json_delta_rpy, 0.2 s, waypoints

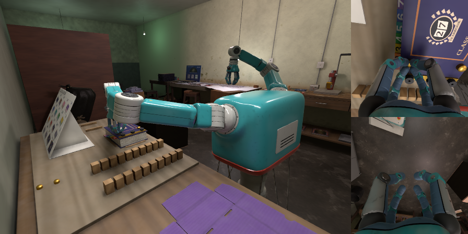R 389 -292 274, 0 -1 -100, 89 -46 0, 28, tips 0 -21 123, 21 0 123, 0 21 124, -21 0 123. L 462 527 83, 0 -1 -100, 84 -54 1, 7, tips 0 10 122, 11 0 122, 0 -10 122, -10 0 122. Base. Camera -369 755 410, 78 -56 -30, -59 -81 -1

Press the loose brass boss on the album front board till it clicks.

{"right": {"position": {"x": 0.2, "y": 0.0, "z": -0.1}, "thumb": {"thumb_x": 0.0, "thumb_y": 0.0, "thumb_z": 0.2}, "index": {"index_x": -0.3, "index_y": 0.0, "index_z": -0.1}, "middle": {"middle_x": 0.0, "middle_y": -0.6, "middle_z": 0.0}, "ring": {"ring_x": -0.3, "ring_y": 0.0, "ring_z": 0.1}}, "left": {"position": {"x": 0.2, "y": 0.0, "z": -1.4}, "grip": 0.00, "thumb": {"thumb_x": 0.0, "thumb_y": -4.3, "thumb_z": -1.7}, "index": {"index_x": -8.2, "index_y": 0.0, "index_z": -4.1}, "middle": {"middle_x": 0.0, "middle_y": 8.0, "middle_z": -3.1}, "ring": {"ring_x": 8.0, "ring_y": 0.0, "ring_z": -3.1}}, "base": {"forward": -0.2, "left": 0.0, "turn_left": 0.0}}
